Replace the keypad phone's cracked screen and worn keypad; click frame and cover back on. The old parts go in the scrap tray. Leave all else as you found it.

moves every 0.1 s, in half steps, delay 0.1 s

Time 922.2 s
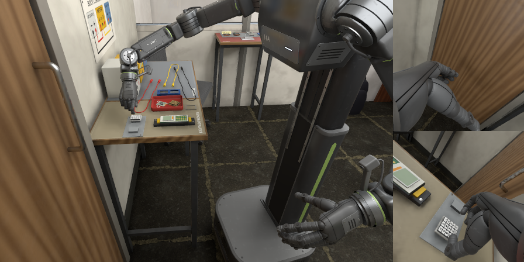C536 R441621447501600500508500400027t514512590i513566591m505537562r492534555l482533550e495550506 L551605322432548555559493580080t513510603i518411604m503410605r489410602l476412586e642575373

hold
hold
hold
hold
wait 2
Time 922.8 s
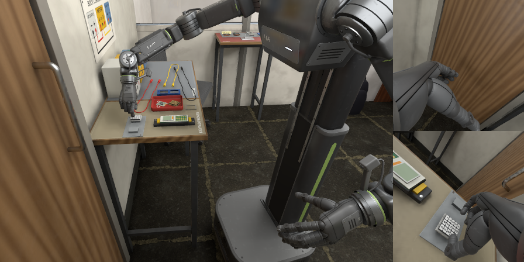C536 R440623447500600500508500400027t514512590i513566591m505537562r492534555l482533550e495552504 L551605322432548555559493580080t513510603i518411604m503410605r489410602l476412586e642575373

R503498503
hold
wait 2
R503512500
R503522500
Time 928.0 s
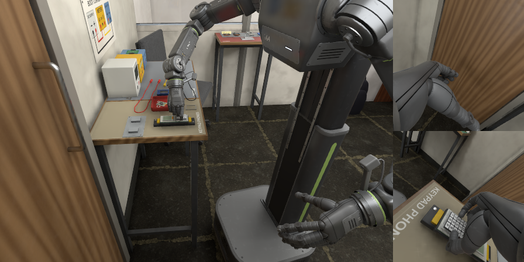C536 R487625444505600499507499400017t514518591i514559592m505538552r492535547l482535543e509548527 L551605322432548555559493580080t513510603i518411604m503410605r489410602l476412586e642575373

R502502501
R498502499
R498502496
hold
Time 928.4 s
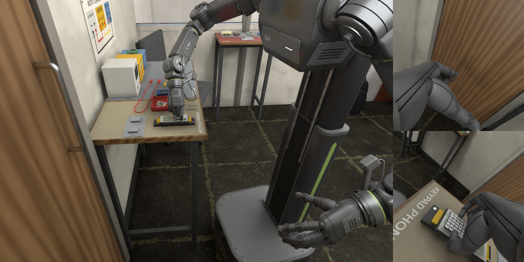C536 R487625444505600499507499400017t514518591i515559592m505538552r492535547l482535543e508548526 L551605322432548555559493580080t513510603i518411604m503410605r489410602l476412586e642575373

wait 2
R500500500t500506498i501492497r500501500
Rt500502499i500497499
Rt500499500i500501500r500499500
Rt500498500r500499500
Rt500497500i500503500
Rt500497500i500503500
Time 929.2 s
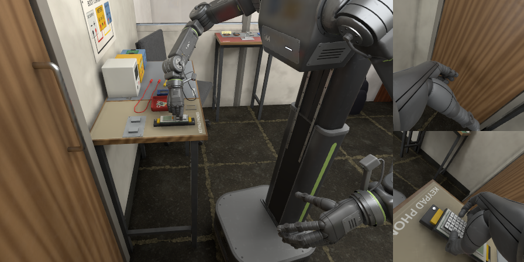C536 R487625443505600499507499400020t514516591i515560592m505538552r492535547l482535543e508548526 L551605322432548555559493580080t513510603i518411604m503410605r489410602l476412586e642575373

Rt499494500i499507500m500499504r500500502l500499503
Rt499496500m500498506r500499505
Ri499504499m500499507r500499504l501498505
Rm500500505l500499502
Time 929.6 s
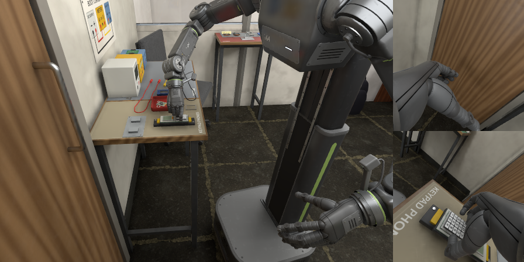C536 R487625443505600499507499400027t513511591i514566592m505536558r492534551l482534546e508548526 L551605322432548555559493580080t513510603i518411604m503410605r489410602l476412586e642575373

Rt500501500m500500504r500501503l501498503
hold
R502494501r500501503l501499502
R505478507r500500502l500500501
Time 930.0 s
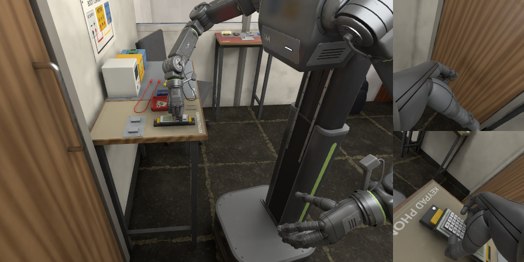C536 R487625443505600499507499400027t513512591i513567591m505536562r492535554l482532549e508548526 L551605322432548555559493580080t513510603i518411604m503410605r489410602l476412586e642575373

R507460519
R518464557500500503500r500499501l500501501
R528476594500500506500
R538490620500500506500
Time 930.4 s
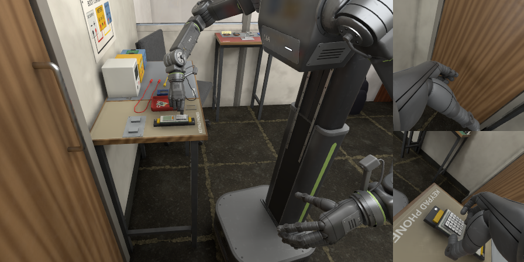C536 R488620449504600499507499400026t513512591i513567591m505536562r492534555l482533550e511545530 L551605322432548555559493580080t513510603i518411604m503410605r489410602l476412586e642575373

R540496627500498506500
R535512610502498504500
R526528587503498503500
R516538553
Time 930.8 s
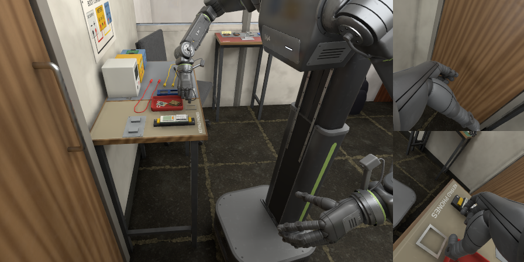C536 R495621472500600499508499400026t513512591i513567591m505536562r492534556l482533550e526535543 L551605322431548555559493580080t513510603i518411604m503410605r489410602l476412586e642575373

R508540525
R502528507
hold
hold
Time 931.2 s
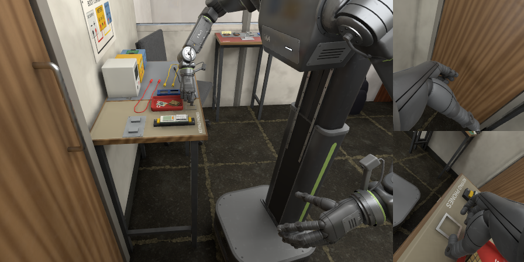C536 R496626475500600500508500400026t513512591i513567591m505536562r492534556l482533550e526536543 L551605322432548555559493580080t513510603i518411604m503410605r489410602l476412586e642575373

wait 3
R500498497
hold
R500500497
hold
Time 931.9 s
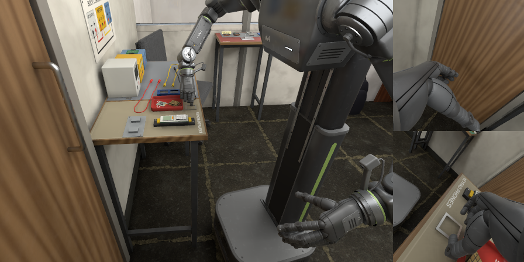C536 R496626475500600500508500400026t513512591i513567591m505536562r492534556l482533550e526536543 L551605322432548555559493580080t513510603i518411604m503410605r489410602l476412586e642575373

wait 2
R501512498500502500500
R501524498500504500500
R500530497
R501528498
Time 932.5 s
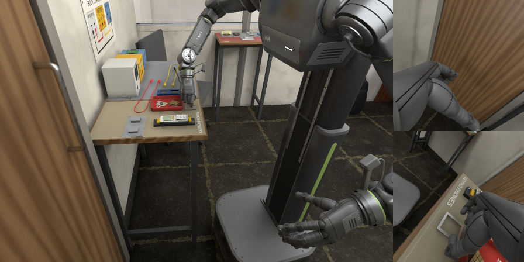C536 R496628475500600500507500400026t513512591i513567591m505536562r492534556l482533550e525537543 L551605322432548555559493580080t513510603i518411604m503410605r489410602l476412586e642575373

R501518498500502500500
hold
hold
hold
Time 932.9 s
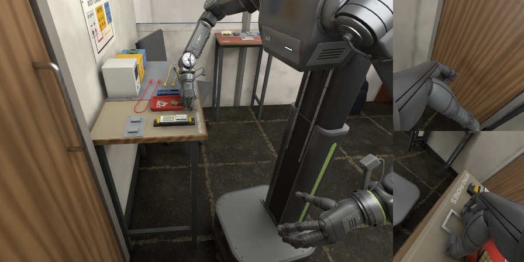C536 R496632474500600500506500400026t513512591i513567591m505536562r492534556l482533550e524539541 L551605322432548555559493580080t513510603i518411604m503410605r489410602l476412586e642575373

Rt501503499i500497500
Rt501505499i500495500
hold
Rt500503500i500495500
Rt499499500i500499500
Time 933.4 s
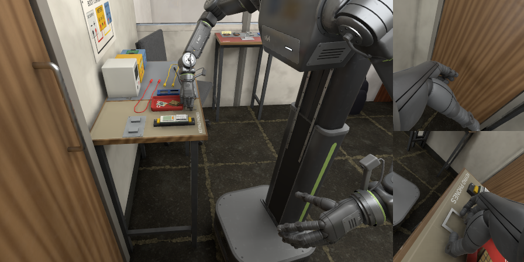C536 R496632474500600500506500400022t514515590i513563591m505536562r492534556l482533550e524539542 L551605322432548555559493580080t513510603i518411604m503410605r489410602l476412586e642575373

Rt500502500i501496499m500500499r500500498l500500499
Rt500506499i501493498m500500497l500500498
Ri501493498r500500497
Rt501508498i501492498m500500497l501500498
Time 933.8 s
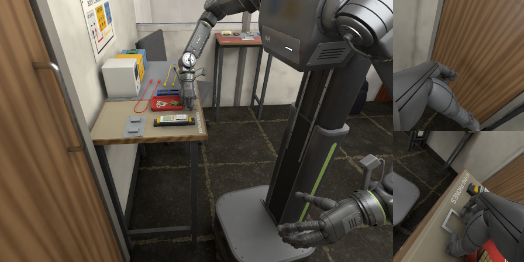C536 R496632474500600500506500400022t513515591i514562591m505536560r492534554l482533549e524539542 L551605322432548555559493580080t513510603i518411604m503410605r489410602l476412586e642575373

R500496500t501509498i501491498m500500497r500500498l501500498
R500490500r500500498
R500474500i501491497m500500497r500500498l500500498
R500458497
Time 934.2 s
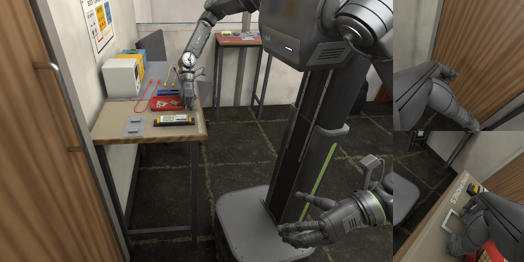C536 R496631474500600500506500400022t513515591i514562592m505536557r492534552l483533547e524539542 L551605322432548555559493580080t513510603i518411604m503410605r489410602l476412586e642575373

R495444488m500500497r500500498l500500498
R486442473
R464456441500498500500e466502482
R443476413m500501499r500501498l500501499
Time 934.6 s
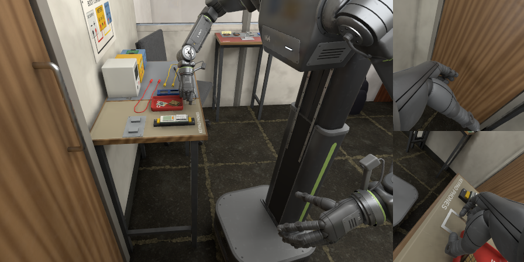C536 R494622472500600500506500400022t514515591i514562592m505536554r492534549l482533545e524536542 L551605322431548555559493580080t513510603i518411604m503410605r489410602l476412586e642575373

R428490393
R425496387500498500500
R429498391
R439500402499498502500
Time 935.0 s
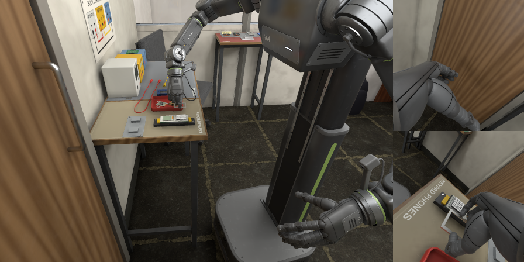C536 R481620453501600500508500400022t514515591i514562592m505537553r492534548l482534544e510543530 L551605322432548555559493580080t513510603i518411604m503410605r489410602l476412586e642575373

R459514434m500501500r499501499l500501499
R480526465
R495524491
hold
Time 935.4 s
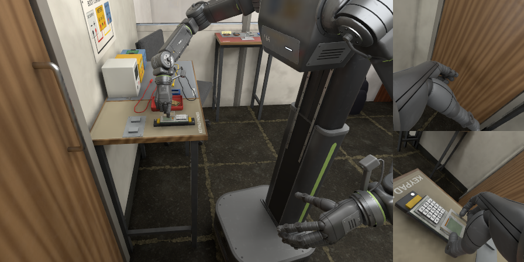C536 R474623442501600500508500400022t514515591i514562592m505538553r491535547l482535543e504548522 L551605322432548555559493580080t513510603i518411604m503410605r489410602l476412586e642575373

hold
hold
hold
hold
hold
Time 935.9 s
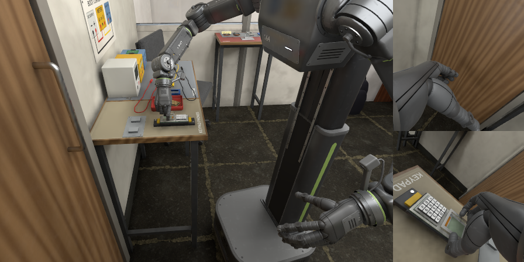C536 R474624442500600500508500400022t514515591i514562592m505538553r491535547l482535543e504548522 L551605322432548555559493580080t513510603i518411604m503410605r489410602l476412586e642575373

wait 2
R497504500502500494500
R496506499502500488500
R494508498
R498508499
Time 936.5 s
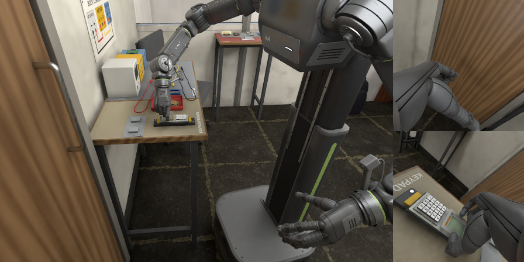C536 R474625442504600501508500400022t514515591i514562592m505538553r491535547l482535543e504548521 L551605322432548555559493580080t513510603i518411604m503410605r489410602l476412586e642575373

R502506501
R505502504
R505502507
R505502507
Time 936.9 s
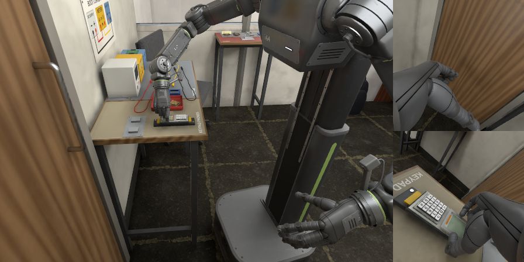C536 R474625443505600501508500400022t513515591i514562592m505538553r491535547l482535543e504549521 L551605322432548555559493580080t513510603i518411604m503410605r489410602l476412586e642575373

hold
hold
R503502503
R501502498
hold
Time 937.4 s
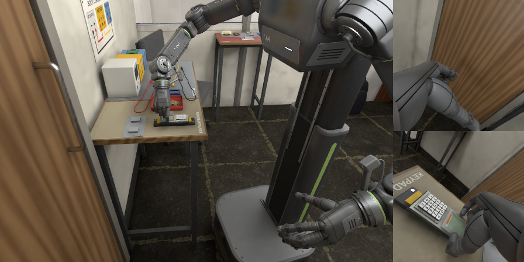C536 R474626443505600501508500400022t513515591i514563592m505538553r491535547l482535543e504549521 L551605322432548555559493580080t513510603i518411604m503410605r489410602l476412586e642575373

hold
hold
R500508500t502511497i502488497r500501500
R502514501500502500500t502520493i503481492m500499501r500501501l500500501
R502520501t503528488i505474486
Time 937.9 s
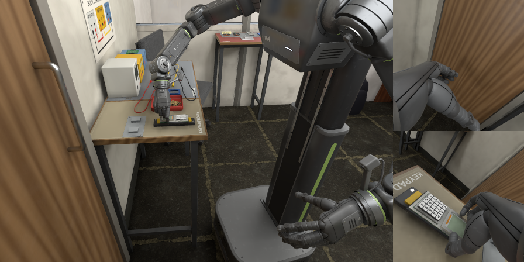C536 R474626443505600501508500400022t514515591i514562591m505538553r491536547l482535543e504549520 L551605322432548555559493580080t513510603i518411604m503410605r489410602l476412586e642575373

R502524501501504498500
R502526501501502498500i506474485m500500499r500500499l500500499
R504522501
R504512501
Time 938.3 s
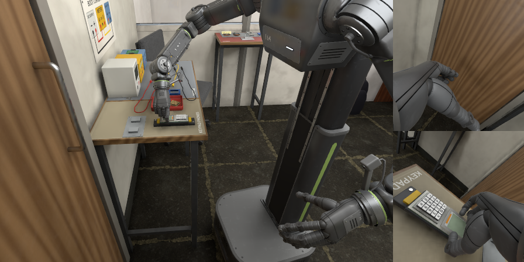C536 R474626443505600500506500400022t514515590i514563591m505537553r491536547l481535543e504550520 L552605322431548555559493580080t513510603i518411604m503410605r489410602l476412586e642575373

R503502500
hold
R503502500
hold
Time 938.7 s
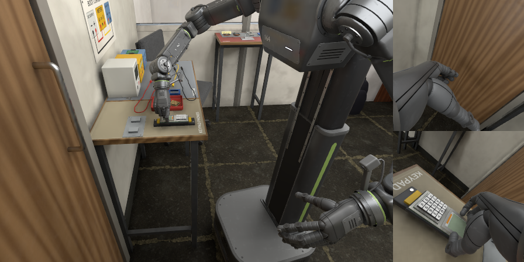C536 R474626443506600501506501400022t513516591i513563591m505537553r491536547l481535543e504549520 L551605322432548555559493580080t513510603i518411604m503410605r489410602l476412586e642575373

hold
Rt501515496i502485495
R501502498t500500499i500499500
Rt500499500i500501500
Rt500498500i500502500
R503500500t500497500i500503500
Rt499497500i499504500
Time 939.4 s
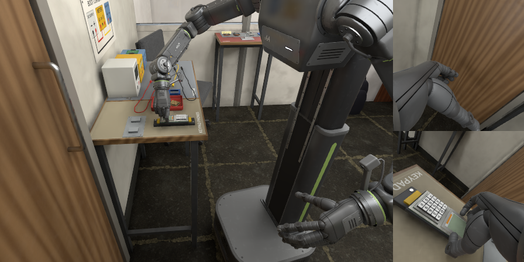C536 R474626443506600501506500400024t513514591i514565591m505537553r491536547l481535543e504550520 L551605322432548555559493580080t513510603i518411604m503410605r489410602l476412586e642575373

Rt499497500i499502500
Ri500501500m500499504r500500503l501499503
Rt500499500m500499506r500499503
R500498500m500499507r500498506l501498505
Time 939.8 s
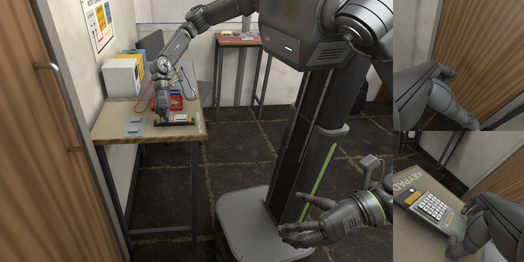C536 R474626443506600501506500400028t513511591i513567591m505536556r491535549l482534545e504549520 L551605322432548555559493580080t513510603i518411604m503410605r489410602l476412586e642575373

R502488501m500500505r500499503l500500503
R500468503m500500504r500500503l500500503
R501460517499500504500r500500502
R499464541500500513500
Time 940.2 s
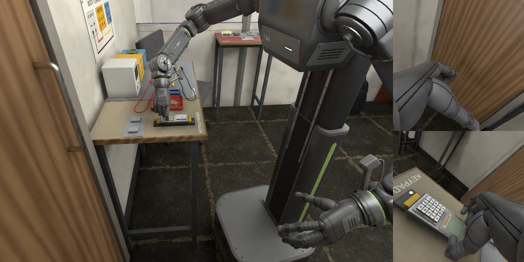C536 R474622443505600501506500400028t513511591i513567591m505536562r492534553l482534549e504547522 L551605322432548555559493580080t513510603i518411604m503410605r489410602l476412586e642575373

R499478570498500522500r500500502
R499488598497500531500l500500501
R498494618498498537500r500500501
R496496627498498540500
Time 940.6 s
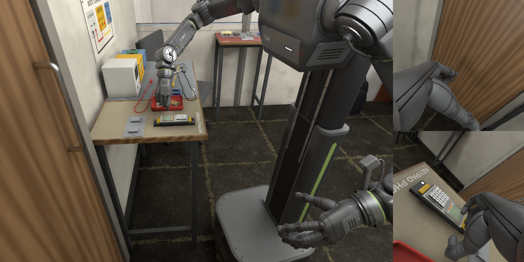C536 R473619456491600499506500400028t513511591i513567591m505536562r492534555l482534549e510543530 L551605322432548555559493580080t513510603i518411604m503410605r489410602l476412586e642575373

R496496630498500540500l501499500
R497498628498500540500
R497500625498500540500
R495500621498498540500
